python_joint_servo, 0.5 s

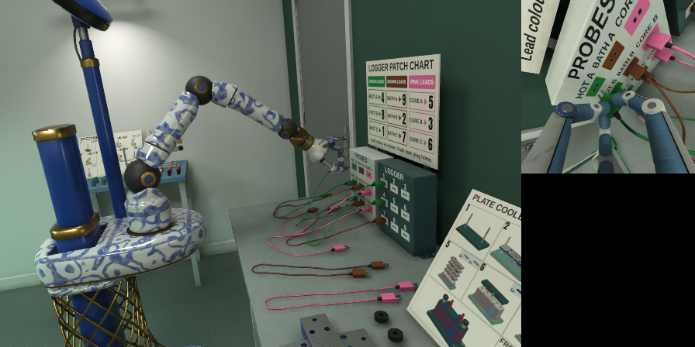R joints -27 39 -25 92 56 6 140, 750 80 183, 76 0 -65, -65 0 -76, 11, tips 0 -5 139, 18 4 144, -17 3 145. Torso joints 528. Base. Camera 257 -1191 547, 14 95 -26, 98 -18 -10
arm.servo_j([-0.466, 0.674, -0.435, 1.601, 0.969, 0.102, 2.452])
arm.gripper.move(0.011)
arm.move_thumb(0.000, -0.005, 0.139)
arm.move_index(0.018, 0.004, 0.144)
arm.move_middle(-0.017, 0.003, 0.145)
torso.move(0.528)
base.move(0.000, 0.000, 0.000)

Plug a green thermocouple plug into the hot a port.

arm.servo_j([-0.460, 0.684, -0.431, 1.588, 0.971, 0.101, 2.451])
arm.gripper.move(0.000)
arm.move_thumb(0.000, -0.003, 0.139)
arm.move_index(-0.014, -0.003, 0.124)
arm.move_middle(0.015, -0.004, 0.124)
